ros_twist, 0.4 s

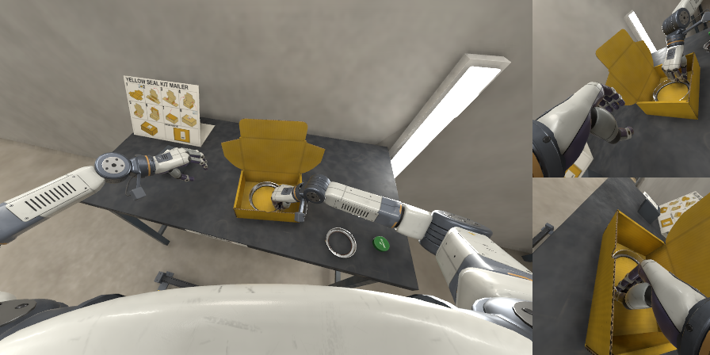R 453 -55 26, 1 1 -100, 42 91 1, 0, tips 17 41 125, 19 54 126, 4 50 123, -12 49 121, -27 49 109. L 499 238 202, 25 -35 -90, -52 74 -43, 46, tips 15 -16 125, 21 -77 125, 4 -77 125, -13 -78 121, -27 -80 109. Base. Head 0 54. Camera 121 0 686, 59 0 -81, 0 -100 0

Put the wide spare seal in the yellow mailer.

right_twist: {linear: {x: 0.003, y: -0.002, z: 0.092}, angular: {x: 0.00, y: 0.01, z: 0.00}}
right_gripper: {position: 0.017}
right_thumb: {thumb_x: 0.003, thumb_y: -0.068, thumb_z: 0.010}
right_index: {index_x: 0.000, index_y: 0.060, index_z: 0.008}
right_middle: {middle_x: -0.001, middle_y: 0.039, middle_z: 0.005}
right_ring: {ring_x: -0.001, ring_y: 0.036, ring_z: 0.002}
right_little: {little_x: -0.001, little_y: 0.037, little_z: 0.001}
left_twist: {linear: {x: 0.001, y: 0.001, z: 0.000}, angular: {x: 0.00, y: 0.01, z: 0.00}}
left_gripper: {position: 0.046}
left_thumb: {thumb_x: 0.000, thumb_y: 0.000, thumb_z: 0.000}
left_index: {index_x: 0.000, index_y: 0.000, index_z: 0.000}
left_middle: {middle_x: 0.000, middle_y: 0.000, middle_z: 0.000}
left_ring: {ring_x: 0.000, ring_y: 0.000, ring_z: 0.000}
left_little: {little_x: 0.000, little_y: 0.000, little_z: 0.000}
cmd_vel: {linear: {x: 0.000, y: 0.000}, angular: {z: 0.000}}
head: {pan: 0.00, tilt: 0.00}
